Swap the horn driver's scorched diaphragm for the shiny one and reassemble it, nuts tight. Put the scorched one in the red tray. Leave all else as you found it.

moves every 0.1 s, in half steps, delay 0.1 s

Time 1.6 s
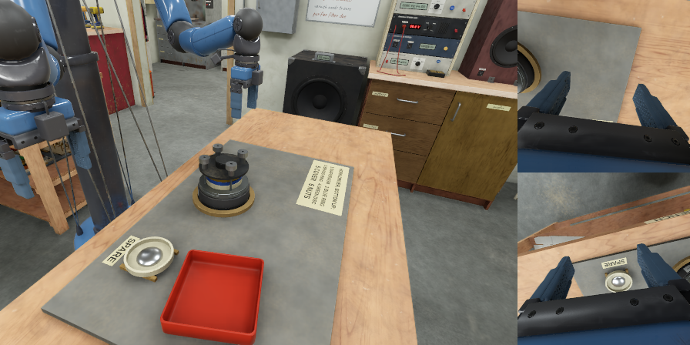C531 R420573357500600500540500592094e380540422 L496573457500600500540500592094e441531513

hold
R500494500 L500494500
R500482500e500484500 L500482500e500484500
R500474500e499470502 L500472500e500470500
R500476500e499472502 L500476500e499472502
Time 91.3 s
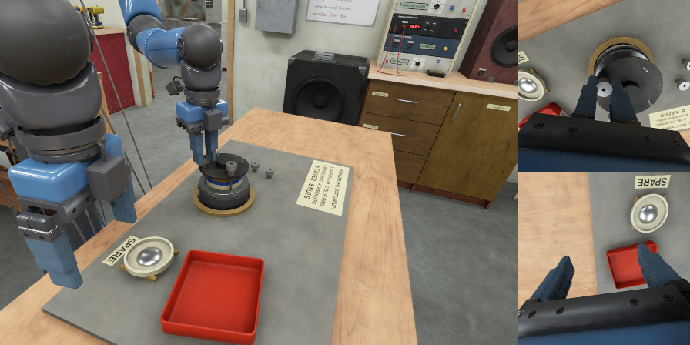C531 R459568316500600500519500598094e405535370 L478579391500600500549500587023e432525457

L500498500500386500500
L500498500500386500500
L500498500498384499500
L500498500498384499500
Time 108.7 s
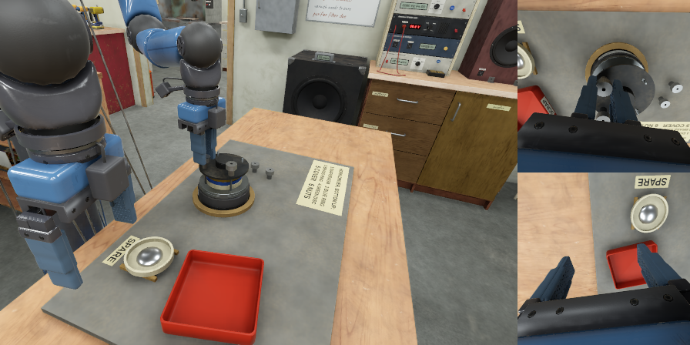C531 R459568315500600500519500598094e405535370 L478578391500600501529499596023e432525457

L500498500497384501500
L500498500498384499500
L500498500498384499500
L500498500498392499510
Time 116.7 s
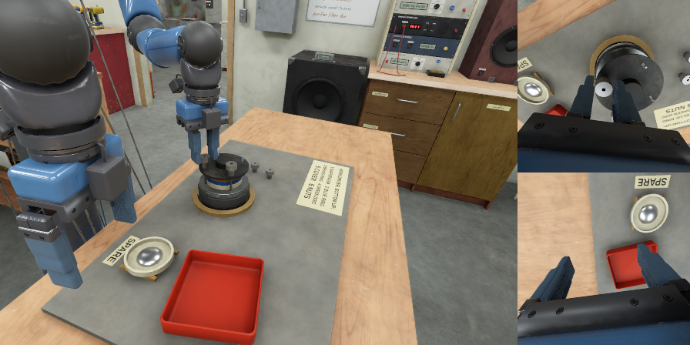C531 R459568316500600500519500598094e405535370 L477578391500600500591500541030e432525457

L500500500500616500500
L500500500501616498500
L500498500499614497500
L497498501500616500500
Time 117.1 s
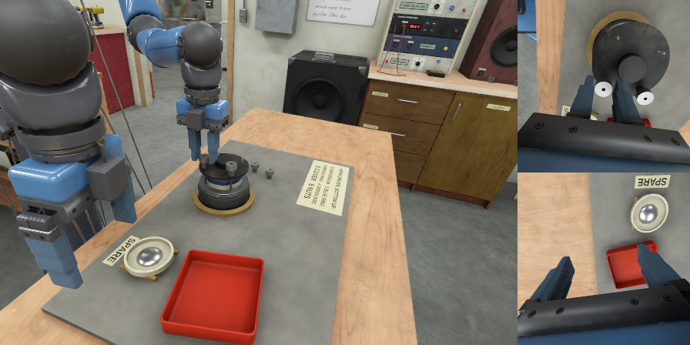C531 R459568315500600500519500598094e405535370 L478578391500600500589499455030e432525457

L499500502500616500500
L500500500500616500500
L500500500500616500500
L500498500500616500500
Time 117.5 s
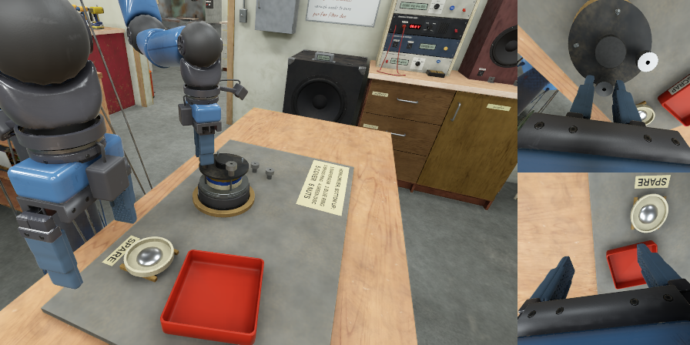C531 R459568316500600500519500598094e405535370 L477578391500600500520500402030e432525457

L500498500500614500500
L500500500500614500500
L500500500498608499470
L500500500498568499500
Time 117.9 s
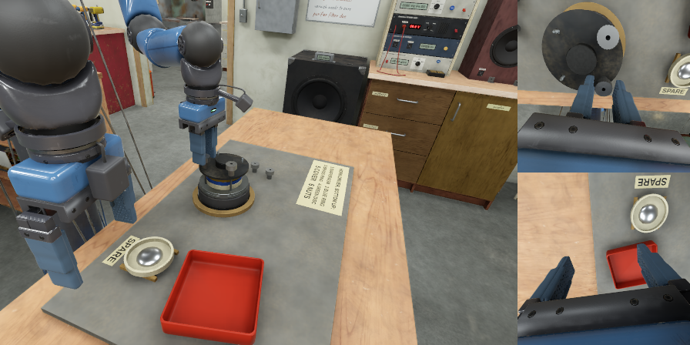C531 R459568315500600500518500598094e405535370 L478578391500600500439500421030e432525457

L499500502
hold
hold
hold
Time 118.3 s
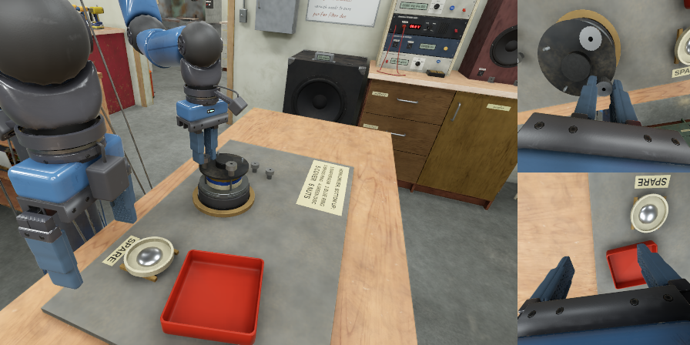C531 R459568316500600500519500598094e405535370 L477578392500600499431499427022e432525457

L500498500500492500500
L500498500500454500500
L500498500500414500500
L500498500500398500500
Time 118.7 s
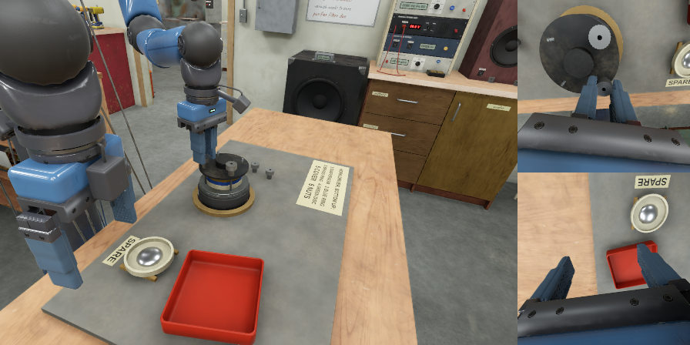C531 R459568315500600500519500598094e405535370 L477578391500600499460499408022e432526457

L500498500500394500500
L500498500500392500500
L500498500500392500500
L500498500499394502500
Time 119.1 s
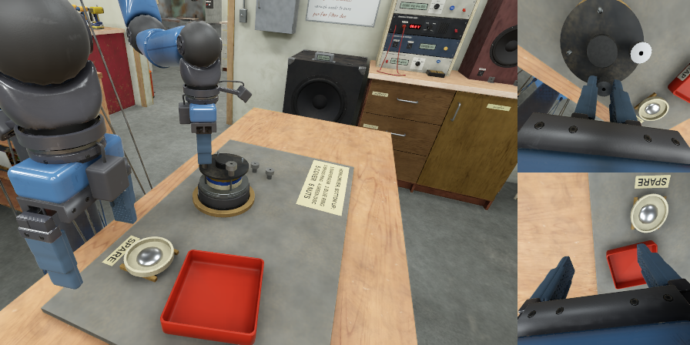C531 R459568315500600500519500598094e405535370 L477578391501600500540499408022e431525457

L500498500499394502500
L499498502499392502500
L499498502499392502500
L499498502499394502500
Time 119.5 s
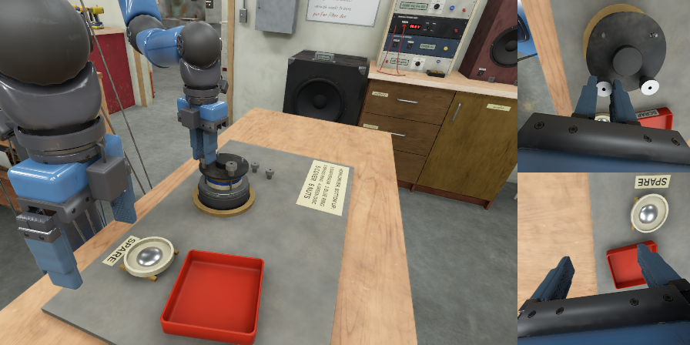C531 R459568315500600500519500598094e405535370 L477578391501600500595499467022e432525457

L499498502499394502500
L499498502499392502500
L499498502497392501500
L499498502497392501500
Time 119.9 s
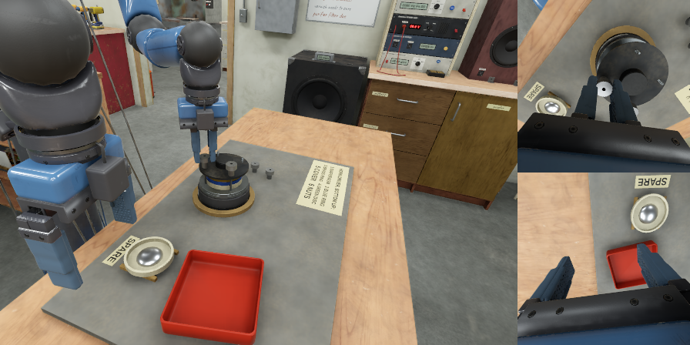C531 R459568315500600500519500598094e405535370 L478578391500600500588499547022e432525457

L499498502497394501500
L499498502497394501500
L499498502497392501500
L497498501497392501500
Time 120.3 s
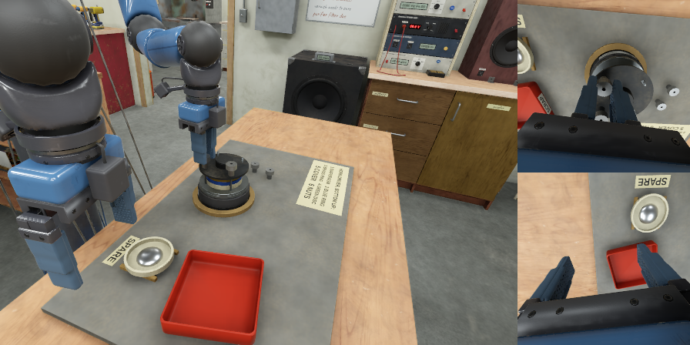C531 R459568315500600500519500598094e405535370 L478578391500600500525500597022e432525457

L497498501497394501500
L497496501498394499500
L498496499498392499500
L498494499498392499500
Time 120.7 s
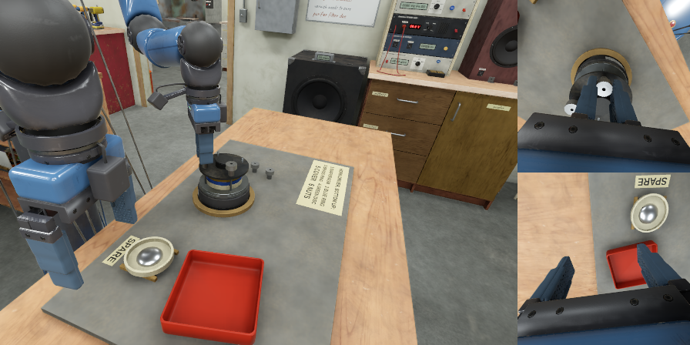C531 R459568315500600500518500598094e405535370 L478578392500600500446500584022e432525457

L500492500498400499500
L500492500498440499500
L500492500498480499500
hold
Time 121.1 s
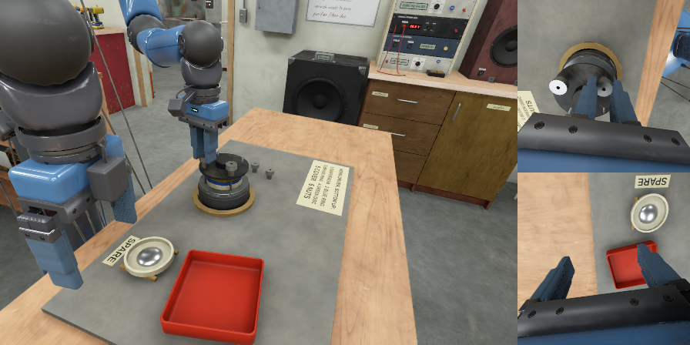C531 R459568315500600500518500598094e405535370 L478577391500600500413500549022e432525457

hold
L499492502
L499482502500502500500
L504480514500512500500
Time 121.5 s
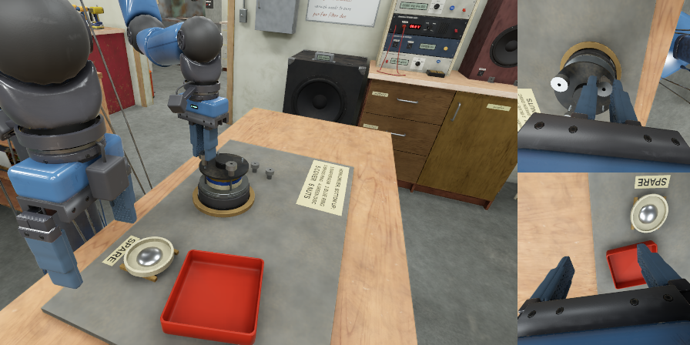C531 R459568315500600500518500598094e405535370 L478575392500600499413501550022e432525457

L511482529500526500500
L521488556502544501500
L533496579500560500500
L538500591500568500500
